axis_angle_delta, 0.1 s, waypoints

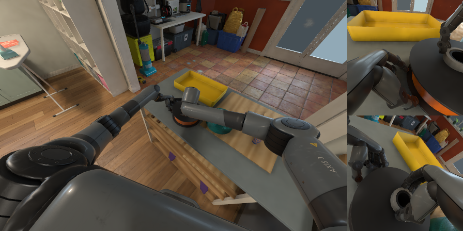R 631 108 886, 0 -1 -100, 99 12 0, 51, tips 14 13 124, 27 79 125, 6 82 125, -13 41 57. L 665 205 812, -19 -60 -77, -97 23 6, 39, tips 18 -8 124, 27 -83 125, 6 -44 75, -13 -40 67. Base. Camera 121 25 1437, 59 20 -78, 32 -95 0

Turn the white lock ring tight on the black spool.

right position: 0.0 0.0 -0.2; rotation: -0.01 0.00 -1.00 2.4; gripper: 3.6; thumb: 0.8 3.1 -0.7; index: -0.1 -1.5 -0.2; middle: 0.0 -1.8 -0.4; ring: 0.0 0.1 -0.1
left position: -0.1 0.2 0.2; rotation: 0.28 -0.44 0.85 0.3; gripper: 3.8; thumb: -0.3 -0.2 0.0; index: 0.0 -0.1 -0.1; middle: 0.0 0.0 0.0; ring: 0.0 0.0 -0.1
base: 0.0 0.0 0.0
